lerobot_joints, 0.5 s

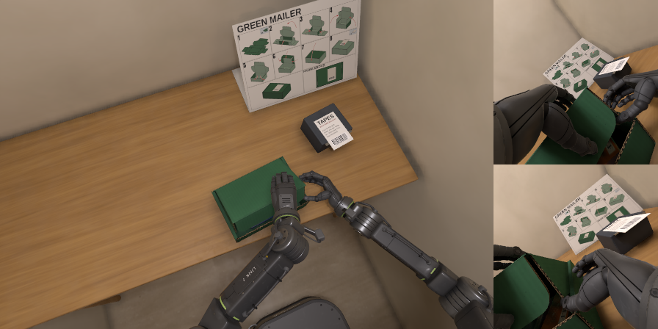R joints 13 33 -30 92 22 -8 96, 592 -146 885, 46 86 -21, 88 -47 0, 44, tips 13 11 104, 17 68 105, 4 67 106, -10 68 102, -23 69 92. L joints 52 12 -66 92 11 -61 52, 586 -83 940, 32 -16 -93, -86 36 -36, 72, tips 14 4 104, 18 -81 105, 4 -81 105, -11 -81 102, -23 -79 90. Torso joints 738. Base. Camera 425 103 1788, 31 -13 -94, -40 -92 0
{"right_j1.pos": 13.2, "right_j2.pos": 33.2, "right_j3.pos": -30.1, "right_j4.pos": 92.0, "right_j5.pos": 22.1, "right_j6.pos": -7.6, "right_j7.pos": 95.9, "right_grip.pos": 54, "right_thumb_x.pos": 12.6, "right_thumb_y.pos": 11.2, "right_thumb_z.pos": 104.3, "right_index_x.pos": 17.4, "right_index_y.pos": 67.8, "right_index_z.pos": 105.2, "right_middle_x.pos": 3.9, "right_middle_y.pos": 67.4, "right_middle_z.pos": 105.5, "right_ring_x.pos": -10.4, "right_ring_y.pos": 67.9, "right_ring_z.pos": 102.5, "right_little_x.pos": -22.7, "right_little_y.pos": 69.3, "right_little_z.pos": 91.6, "left_j1.pos": 52.4, "left_j2.pos": 12.4, "left_j3.pos": -66.3, "left_j4.pos": 92.3, "left_j5.pos": 10.8, "left_j6.pos": -61.0, "left_j7.pos": 51.8, "left_grip.pos": 89, "left_thumb_x.pos": 14.3, "left_thumb_y.pos": 3.8, "left_thumb_z.pos": 104.1, "left_index_x.pos": 17.7, "left_index_y.pos": -81.0, "left_index_z.pos": 105.2, "left_middle_x.pos": 3.6, "left_middle_y.pos": -81.0, "left_middle_z.pos": 105.4, "left_ring_x.pos": -10.5, "left_ring_y.pos": -81.2, "left_ring_z.pos": 102.2, "left_little_x.pos": -22.8, "left_little_y.pos": -79.4, "left_little_z.pos": 90.0, "t1.pos": 738.4, "forward.pos": 0.0, "left.pos": 0.0, "turn_left.pos": 0.0}

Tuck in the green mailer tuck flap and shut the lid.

{"right_j1.pos": 13.3, "right_j2.pos": 33.1, "right_j3.pos": -30.4, "right_j4.pos": 91.3, "right_j5.pos": 22.0, "right_j6.pos": -6.7, "right_j7.pos": 95.7, "right_grip.pos": 54, "right_thumb_x.pos": 6.6, "right_thumb_y.pos": 11.2, "right_thumb_z.pos": 104.3, "right_index_x.pos": 17.4, "right_index_y.pos": 68.0, "right_index_z.pos": 105.3, "right_middle_x.pos": 3.8, "right_middle_y.pos": 67.3, "right_middle_z.pos": 105.5, "right_ring_x.pos": -10.4, "right_ring_y.pos": 68.2, "right_ring_z.pos": 102.4, "right_little_x.pos": -22.7, "right_little_y.pos": 69.3, "right_little_z.pos": 91.4, "left_j1.pos": 54.1, "left_j2.pos": 12.3, "left_j3.pos": -66.2, "left_j4.pos": 90.2, "left_j5.pos": 16.7, "left_j6.pos": -60.7, "left_j7.pos": 50.6, "left_grip.pos": 84, "left_thumb_x.pos": 10.9, "left_thumb_y.pos": -0.5, "left_thumb_z.pos": 104.7, "left_index_x.pos": 17.6, "left_index_y.pos": -81.0, "left_index_z.pos": 105.2, "left_middle_x.pos": 3.6, "left_middle_y.pos": -81.1, "left_middle_z.pos": 105.4, "left_ring_x.pos": -10.5, "left_ring_y.pos": -81.5, "left_ring_z.pos": 102.2, "left_little_x.pos": -23.3, "left_little_y.pos": -80.9, "left_little_z.pos": 88.9, "t1.pos": 739.7, "forward.pos": 0.0, "left.pos": 0.0, "turn_left.pos": 0.0}
